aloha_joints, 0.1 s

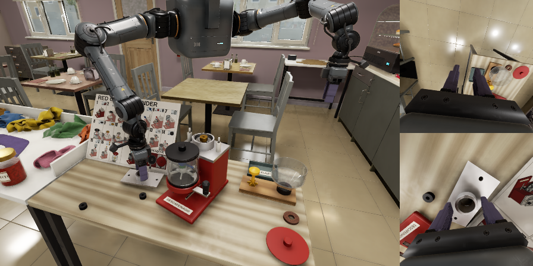R joints 77 68 -123 92 -45 -7 23, 366 -472 788, 0 0 -100, -100 0 0, 66. L joints 108 22 -122 65 -74 25 -4, 619 241 1078, 0 0 -100, 71 -71 0, 34. Torso joints 487. Base. Camera 1095 -589 1344, -78 42 -47, 47 88 1
[1.883, 0.391, -2.125, 1.136, -1.299, 0.440, -0.062, 0.36, 1.337, 1.184, -2.151, 1.609, -0.777, -0.115, 0.404, 0.71, 0.487, 0.000, 0.000, 0.000]

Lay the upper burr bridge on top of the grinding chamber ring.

[1.883, 0.391, -2.125, 1.137, -1.298, 0.440, -0.061, 0.36, 1.303, 1.161, -2.151, 1.577, -0.742, -0.112, 0.400, 0.71, 0.487, 0.000, 0.000, 0.000]
